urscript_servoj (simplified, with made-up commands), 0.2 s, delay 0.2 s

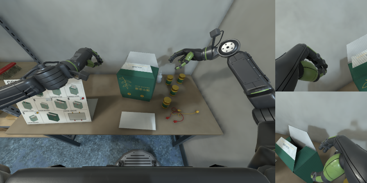R joints 60 53 -39 88 98 -65 31, 558 -209 1093, -12 73 -67, 99 15 -1, 63, tips 15 8 124, 24 86 126, 6 86 125, -10 40 66, -21 39 60. L joints 76 72 -73 131 18 -44 79, 523 197 1127, 65 -27 -71, -71 12 -69, 0, tips 15 -41 124, 24 -50 125, 7 -49 125, -10 -41 60, -21 -40 55. Torso joints 427. Base. Head 0 50. Camera 100 0 1392, 64 0 -77, 0 -100 0
right: servoj([1.0478, 0.9231, -0.6733, 1.5415, 1.7135, -1.1261, 0.5422])
right: rq_move(87)
right: set_thumb([0.015, 0.008, 0.124])
right: set_index([0.024, 0.086, 0.126])
right: set_middle([0.006, 0.086, 0.125])
right: set_ring([-0.010, 0.040, 0.066])
right: set_little([-0.021, 0.039, 0.060])
left: servoj([1.3351, 1.2556, -1.2789, 2.2857, 0.3173, -0.7606, 1.3816])
left: rq_move(255)
left: set_thumb([0.015, -0.041, 0.124])
left: set_index([0.024, -0.050, 0.125])
left: set_middle([0.007, -0.049, 0.125])
left: set_ring([-0.010, -0.041, 0.060])
left: set_little([-0.021, -0.040, 0.055])
set_torso([0.427])
set_base([0.000, 0.000, 0.0000])
set_head([-0.0012, 0.8713])

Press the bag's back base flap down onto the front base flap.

right: servoj([1.0483, 0.9223, -0.6738, 1.5395, 1.7139, -1.1269, 0.5419])
right: rq_move(136)
right: set_thumb([0.015, 0.017, 0.124])
right: set_index([0.024, 0.077, 0.126])
right: set_middle([0.006, 0.077, 0.125])
right: set_ring([-0.010, 0.040, 0.067])
right: set_little([-0.020, 0.039, 0.060])
left: servoj([1.4988, 1.2533, -1.3774, 2.0893, 0.9548, -0.5664, 0.9766])
left: rq_move(160)
left: set_thumb([0.015, -0.019, 0.125])
left: set_index([0.024, -0.073, 0.126])
left: set_middle([0.006, -0.071, 0.125])
left: set_ring([-0.010, -0.039, 0.064])
left: set_little([-0.021, -0.039, 0.059])
set_base([0.000, 0.000, 0.0002])
set_head([0.0003, 0.8707])
